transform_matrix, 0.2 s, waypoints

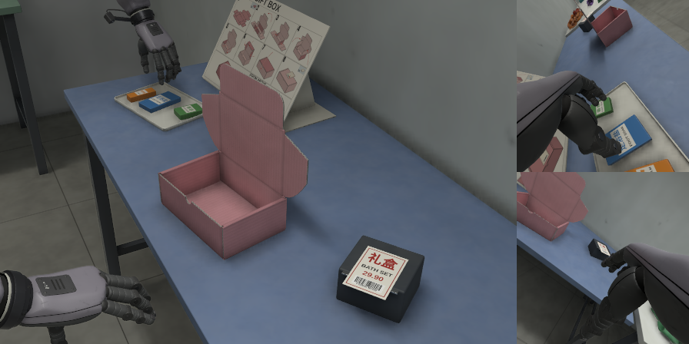R 449 -300 183, 25 18 -95, 78 55 31, 96, tips 15 -12 123, 26 105 125, 5 106 125, -16 106 122, -40 102 103. L 327 681 105, 0 0 -100, -70 72 0, 73, tips 15 -3 124, 24 -91 126, 5 -90 125, -15 -90 122, -36 -87 110. Base. Camera 685 -872 802, -4 84 -54, 100 5 0
right matrix: -0.575 0.778 0.252 0.449 0.818 0.547 0.179 -0.300 0.002 0.309 -0.951 0.183; gripper: 0.096; thumb: 0.015 -0.012 0.123; index: 0.026 0.105 0.125; middle: 0.005 0.106 0.125; ring: -0.016 0.106 0.122; little: -0.040 0.102 0.103
left matrix: -0.719 -0.695 0.001 0.327 -0.695 0.719 0.000 0.681 0.000 -0.001 -1.000 0.105; gripper: 0.073; thumb: 0.015 -0.003 0.124; index: 0.024 -0.091 0.126; middle: 0.005 -0.090 0.125; ring: -0.015 -0.090 0.122; little: -0.036 -0.087 0.110
base: 0.000 0.000 0.000

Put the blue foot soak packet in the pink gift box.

right matrix: -0.585 0.771 0.250 0.449 0.811 0.555 0.186 -0.300 0.005 0.311 -0.950 0.172
left matrix: -0.718 -0.696 -0.006 0.327 -0.696 0.718 -0.007 0.681 0.009 -0.001 -1.000 0.094; index: 0.025 -0.091 0.126; ring: -0.015 -0.091 0.122; little: -0.037 -0.090 0.108
